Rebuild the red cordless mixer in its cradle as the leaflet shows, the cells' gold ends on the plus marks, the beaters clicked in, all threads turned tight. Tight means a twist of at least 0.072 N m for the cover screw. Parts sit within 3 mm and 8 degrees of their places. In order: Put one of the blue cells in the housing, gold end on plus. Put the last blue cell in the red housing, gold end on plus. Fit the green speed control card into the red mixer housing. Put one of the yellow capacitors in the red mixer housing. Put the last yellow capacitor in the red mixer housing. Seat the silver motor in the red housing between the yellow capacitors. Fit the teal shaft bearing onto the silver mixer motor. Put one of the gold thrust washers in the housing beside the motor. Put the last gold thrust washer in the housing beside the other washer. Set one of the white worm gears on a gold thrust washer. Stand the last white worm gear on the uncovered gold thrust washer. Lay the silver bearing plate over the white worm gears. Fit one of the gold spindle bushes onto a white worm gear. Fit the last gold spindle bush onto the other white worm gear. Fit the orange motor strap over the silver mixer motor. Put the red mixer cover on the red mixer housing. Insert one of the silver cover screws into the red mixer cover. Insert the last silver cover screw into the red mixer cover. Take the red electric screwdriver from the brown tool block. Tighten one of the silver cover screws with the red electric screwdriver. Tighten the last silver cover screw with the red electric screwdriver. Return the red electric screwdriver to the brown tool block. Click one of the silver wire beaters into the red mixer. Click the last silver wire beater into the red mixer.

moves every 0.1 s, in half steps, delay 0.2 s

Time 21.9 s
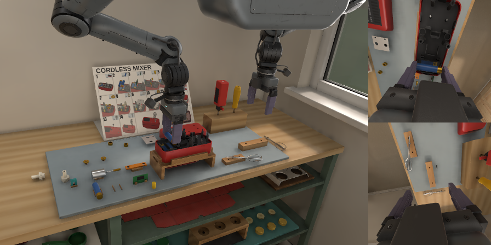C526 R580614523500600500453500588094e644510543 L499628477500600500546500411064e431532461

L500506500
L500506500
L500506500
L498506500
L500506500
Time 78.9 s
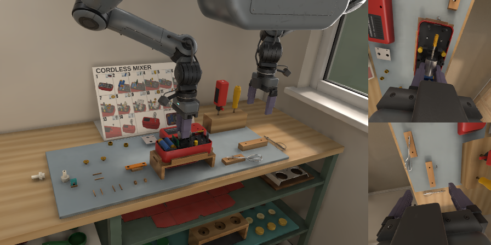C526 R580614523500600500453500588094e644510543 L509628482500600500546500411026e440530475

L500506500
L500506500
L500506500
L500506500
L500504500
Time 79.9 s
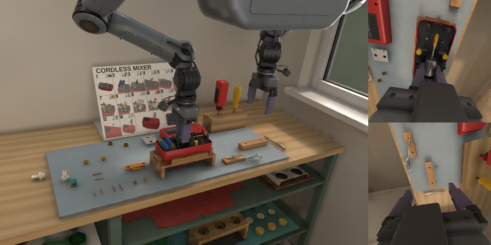C526 R580614523500600500453500588094e644510543 L509631482500600500546500411026e441531474

L500504500
L500506500
hold
L500504500
L500504500500500500510
L500502500500500500505
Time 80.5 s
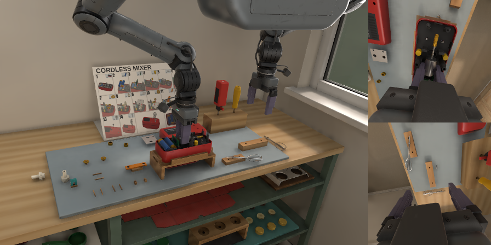C526 R580614523500600500453500588094e644510543 L509632482500600500546500411026e441532474

hold
hold
hold
hold
L500498500
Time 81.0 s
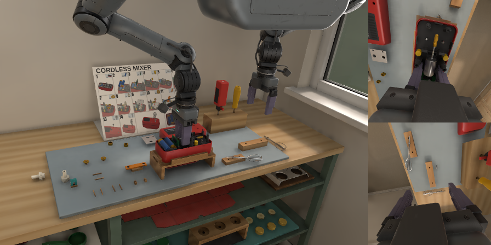C526 R580614523500600500453500588094e644510543 L509633482500600500546500411031e441532474

L500484500
L498468502500498500500
L496446500500496500500e491472513
L494430495500490500500
L479430492500480500500e475458506
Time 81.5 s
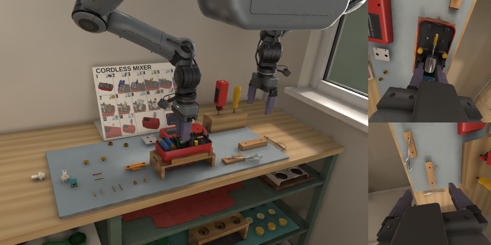C526 R580614523500600500453500588094e644510543 L508625482500600500548500412031e439528475

L462440482498472500500e462446498
L438460472498464500500e445452470
L423480464500456500500e432468437
L414498459500454500500e426478412
L414512459498456500500e430492391
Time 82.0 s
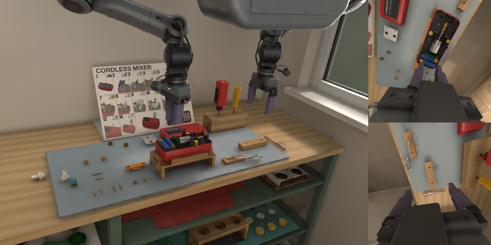C526 R580614523500600500453500588094e644510543 L495612476500600500571500430031e426517469

L414522459498458500500
L412528459500458500500
L412532459500458500500
L414536459500460500500
L415540461500460500500
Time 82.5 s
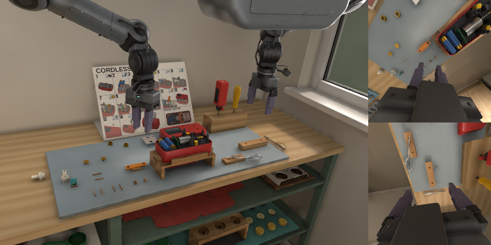C526 R580614523500600500453500588094e644510543 L471618465500600500594499465031e411513437

L415542461500460500500e488478420
L417544462502460500500e495480433
L417546462502460502500
L419548462500460500500
L421548464500460500500
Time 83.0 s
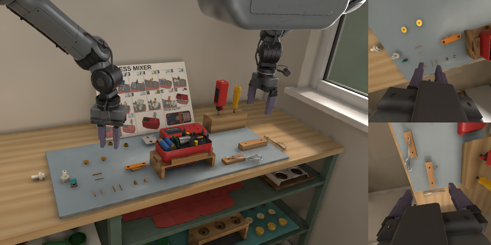C526 R580614523500600500453500588094e644510543 L448630454500600500600500503031e408508416

L427544467500460500500
L436542472500464500500
L450534479500470500500
L465526485502474500500
L479518492502480500500
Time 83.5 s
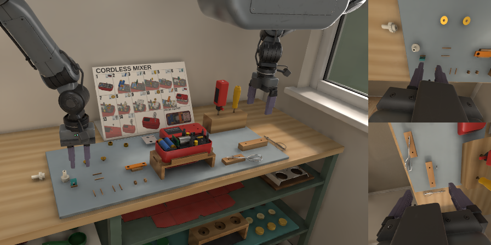C526 R580614523500600500453500588094e644510543 L429642446501600499593500537031e408509410

L488510495500488500500
L496504500500494502500
hold
hold
hold
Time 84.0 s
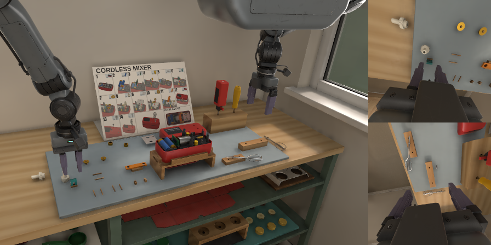C526 R580614523500600500453500588094e644510543 L426644445500600500588500547031e409510409

hold
L502506498
L502512498
L502516498
L500518500e500508516
L500518500
L500518502
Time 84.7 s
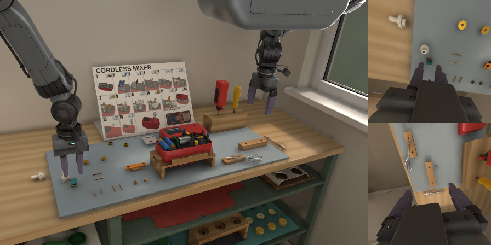C526 R580614523500600500453500588094e644510543 L427647444500600500588500547031e409512411

L500518498
L500514500
L500510500
L500508500500500500478
hold
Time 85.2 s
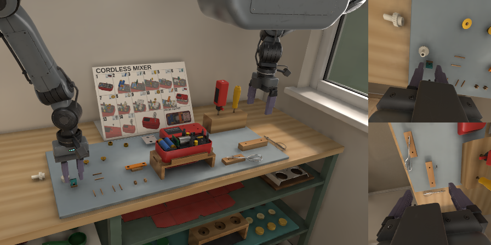C526 R580614523500600500453500588094e644510543 L427652444500600500588500547031e410515414

hold
hold
hold
hold
L500498500
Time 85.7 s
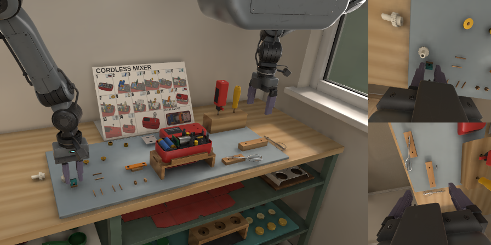C526 R580614523500600500453500588094e644510543 L427653444500600500588500547017e410515414

L500486500
L502472502
L511460507500512500500
L527452513500524498500
L550448523500532500500
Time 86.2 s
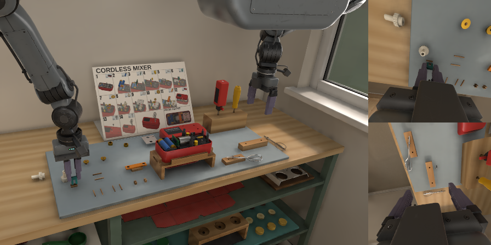C526 R580614523500600500453500588094e644510543 L427648445500600500589500546017e409512411

L567448531500538500500
L579452536498540500500e495496528
L581456538498540500500e498506540
L584460543500538500500e501512552
L586462541500538500500e504516563
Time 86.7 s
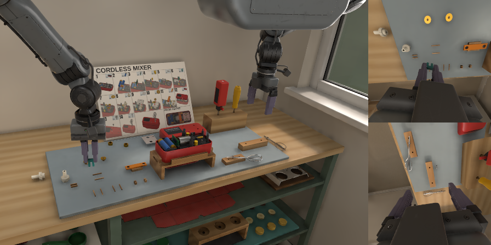C526 R580614523500600500453500588094e644510543 L444634452500600500599500513017e408509415

L588464541500538500500e509522573
L588468541500538500500e514524584
L588470541498540500500e521526597
L588470543498538500500e532528604
L590472543500538500500e542526607
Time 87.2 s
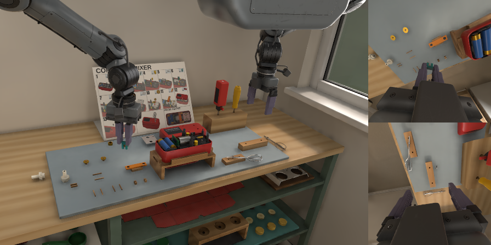C526 R580614523500600500453500588094e644510543 L468624463500600500597500477017e411515436

L590476543500540500500e551522610
L590478541500540500500e562520609
L590480541500540500500e570518603
L588484543500540500500e577514596
L588490543498540500500e583502595
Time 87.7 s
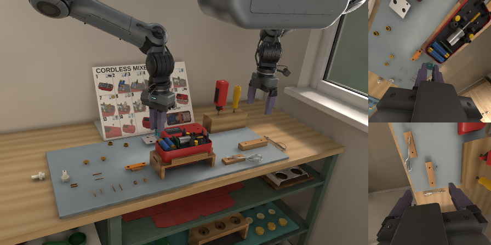C526 R580614523500600500453500588094e644510543 L493617475500600500581500442017e426521465

L581498538498540500500e582486588
L569504533500538500500e572490567
L550516523500532500500e553504537
L531524513500526500500
L513524507502514498500
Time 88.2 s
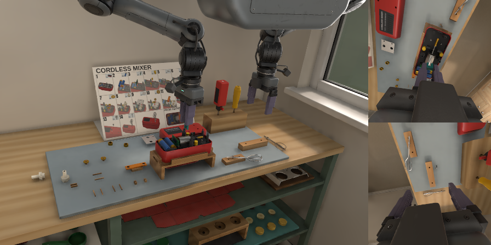C526 R580614523500600500453500588094e644510543 L514616485500600500555500416017e447521485

L504520502
L500512498500500500500
hold
hold
hold
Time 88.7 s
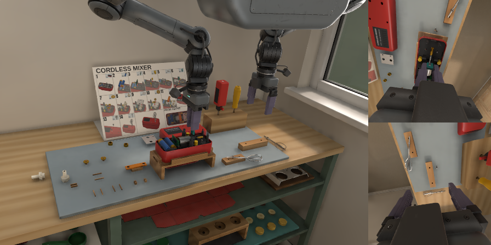C526 R580614523500600500453500588094e644510543 L517621487500600500547500412017e449523485

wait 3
L498506500502500500500
L498512500
L498514500502500502500
L500516500504500502500
L500516500
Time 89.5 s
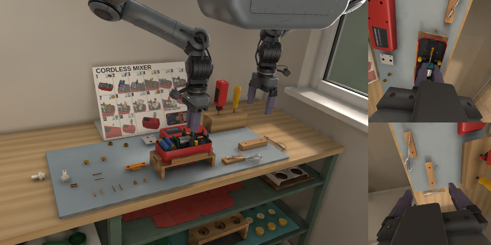C526 R580614523500600500453500588094e644510543 L517623486500600501547501412017e449524485

L500514500
L498510500
L500508500
L500508500
L500506500
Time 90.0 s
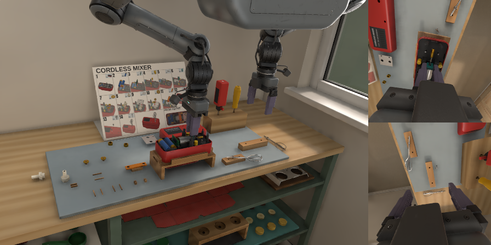C526 R580614523500600500453500588094e644510543 L516627486499600502547502412017e450526484

L500504500
L500506500
L500506500
L500504500
L500502500
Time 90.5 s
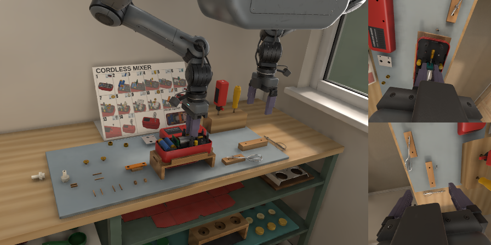C526 R580614523500600500453500588094e644510543 L516628486499600502547502412017e450527484

hold
hold
L500500500500500500510
L500500500500500500505
hold
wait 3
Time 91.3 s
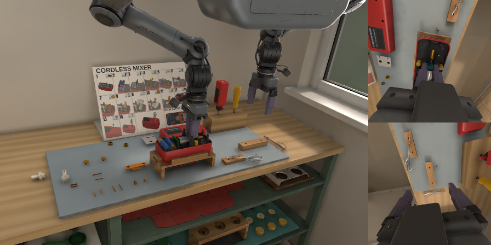C526 R580614523500600500453500588094e644510543 L516629486499600502547503412018e450527484

L500492500
L500480500
L496468500
L492462499
L474468499500500500511e476472502
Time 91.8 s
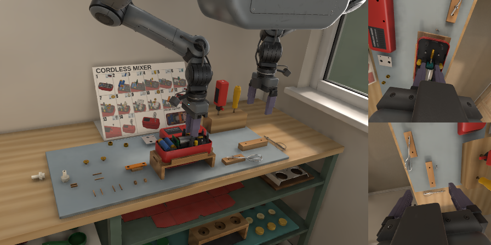C526 R580614523500600500453500588094e644510543 L516626486499600502547502412022e449525484

L446482499
L418500496498500500500
L398518494
L388532495
L386538495e429478429
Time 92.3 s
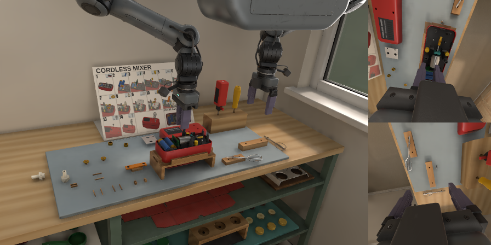C526 R580614523500600500453500588094e644510543 L502621486499600502547502412022e434519476

L388542495e440478432
L388544495498500498500
L390548493e458502421
L390550495e469508431
L396550494
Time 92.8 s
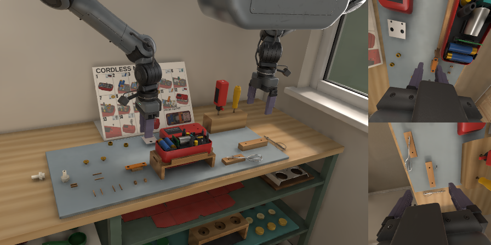C526 R580614523500600500453500588094e644510543 L471633485500600500547500412033e418515456

L406546497
L420542496e493514465
L436534496e497518472
L454526497500500500500
L472518499
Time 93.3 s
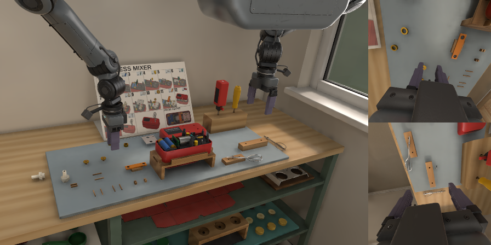C526 R580614523500600500453500588094e644510543 L445645483500600500547500412033e415518446

L486510501
hold
hold
hold
hold
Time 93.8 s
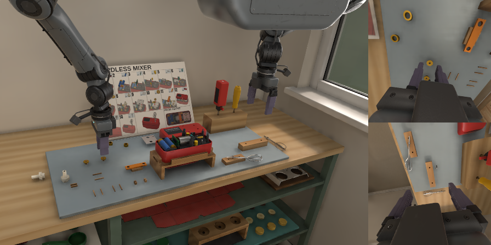C526 R580614523500600500453500588094e644510543 L440649483500600500547500412033e415519445

hold
L500506500
L502512500
L502516500
L500518500
L500518498
L500516500
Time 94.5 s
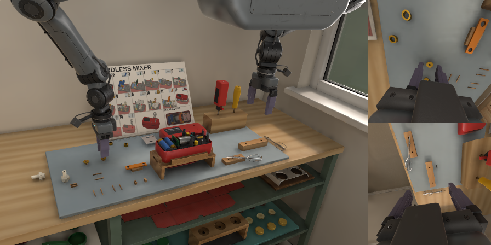C526 R580614523500600500453500588094e644510543 L440652483500600500547500412033e416521446

L500514500
L500514500
L500510500
L500506500500500500481
hold
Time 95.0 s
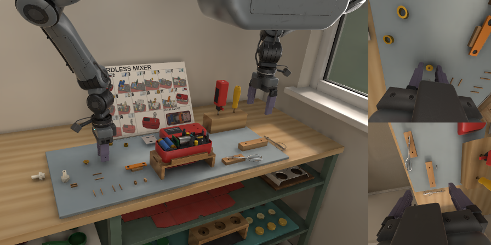C526 R580614523500600500453500588094e644510543 L440656483500600500547500412033e418524447

L500502500
hold
hold
hold
L500496500
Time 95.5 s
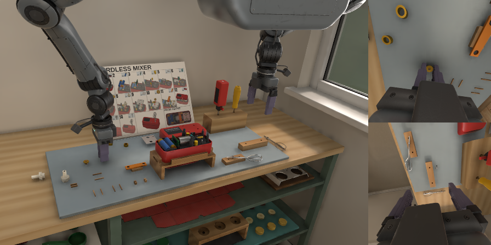C526 R580614523500600500453500588094e644510543 L440656483500600500547500412018e418524447

L500484500
L504470502
L522454504
L546440507
L573436509e494476516
L593436511e505484533
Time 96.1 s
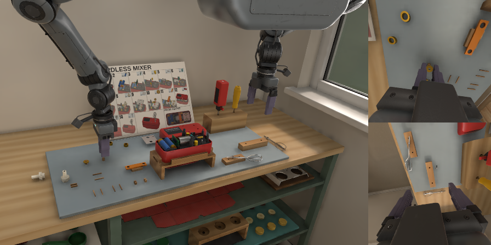C526 R580614523500600500453500588094e644510543 L443648483500600500547500412018e415519445

L605440514
L609446515
L613454515
L615458517e547514573
L615460517e556514580
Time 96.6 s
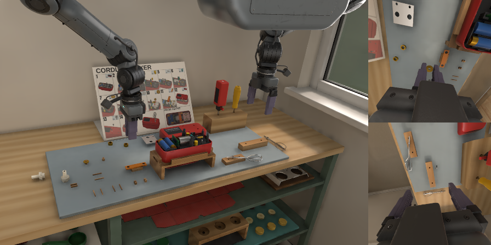C526 R580614523500600500453500588094e644510543 L470632487500600501547500412018e419518457

L617464518e567518579
L617470516e579522578
L615476515
L605486514
L591498513
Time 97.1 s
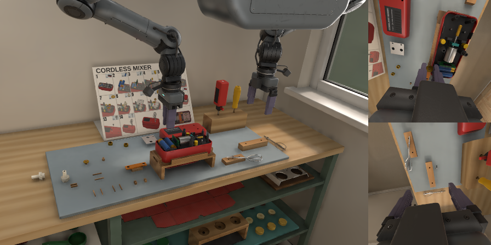C526 R580614523500600500453500588094e644510543 L502622492500600500547500412018e439524478

L567514509
L544524504
L520526502
L506522503
L500512502
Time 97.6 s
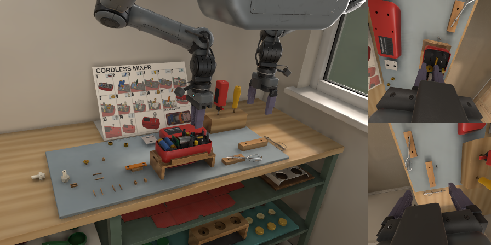C526 R580614523500600500453500588094e644510543 L522624494500600500547500412018e454530484

hold
hold
hold
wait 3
L498508498
L498514498
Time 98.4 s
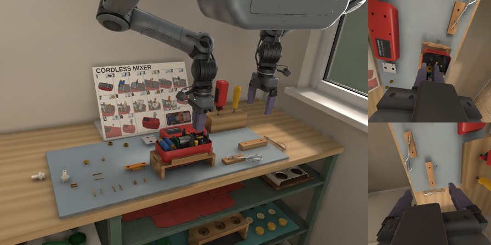C526 R580614523500600500453500588094e644510543 L522626494500600500547500412018e454530484

L498516498
L500516500
L500514500e506500503
L500510500
hold
